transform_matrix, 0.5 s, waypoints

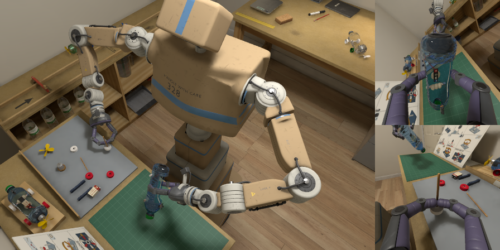R 343 -264 57, 55 75 -37, 80 -60 0, 0, tips 0 -8 131, 0 7 131. L 407 75 162, 5 -88 -46, -75 27 -61, 45, tips 0 33 145, 0 -29 146. Base. Camera 710 410 1087, -50 -34 -79, -56 83 0
right matrix: 0.222 0.802 0.554 0.343 0.295 -0.597 0.746 -0.264 0.929 -0.003 -0.369 0.057; gripper: 0.000; thumb: 0.000 -0.008 0.131; index: 0.000 0.007 0.131
left matrix: -0.662 -0.747 0.054 0.407 -0.379 0.272 -0.885 0.075 0.647 -0.606 -0.463 0.162; gripper: 0.045; thumb: 0.000 0.033 0.145; index: 0.000 -0.029 0.146
base: 0.000 0.000 0.000

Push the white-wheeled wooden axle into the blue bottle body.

right matrix: 0.124 0.823 0.554 0.350 0.336 -0.560 0.757 -0.251 0.934 0.092 -0.346 0.101; thumb: 0.000 -0.004 0.128; index: 0.000 0.000 0.128
left matrix: -0.662 -0.747 0.054 0.407 -0.379 0.272 -0.885 0.075 0.647 -0.607 -0.463 0.162; gripper: 0.030; thumb: 0.000 0.017 0.141; index: 0.000 -0.005 0.139
